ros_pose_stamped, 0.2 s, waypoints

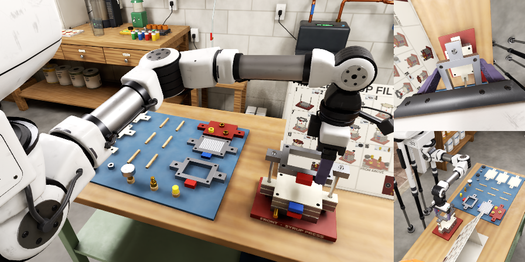R 630 -403 169, 1 0 -100, -100 0 -1, 90. Base. Camera 130 -317 567, 76 32 -57, 37 -93 -3
pose: {position: {x: 0.6305, y: -0.4029, z: 0.1695}, orientation: {x: -0.707, y: 0.707, z: -0.001, w: 0.004}}
gripper: {position: 0.0896}
base: {forward: 0.0000, left: 0.0000, turn_left: 0.000}

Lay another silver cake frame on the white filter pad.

pose: {position: {x: 0.6313, y: -0.4033, z: 0.1022}, orientation: {x: -0.712, y: 0.703, z: -0.001, w: 0.005}}
gripper: {position: 0.0779}
base: {forward: -0.0001, left: 0.0002, turn_left: 0.001}
